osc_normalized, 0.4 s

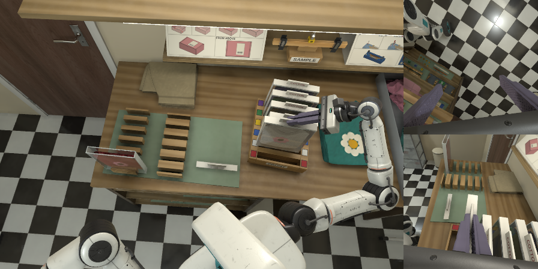R 326 -475 350, 53 51 -67, 70 -72 0, 5. L 260 528 332, 8 -6 -100, -6 100 -6, 128. Base. Camera 148 47 1253, 33 -21 -92, -56 -83 -1

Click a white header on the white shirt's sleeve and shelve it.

[-0.057, -0.061, -0.005, -0.010, 0.008, 0.001, 1.00, 0.000, 0.000, 0.000, 0.000, 0.000, 0.000, -1.00, 0.000, 0.000, 0.000]
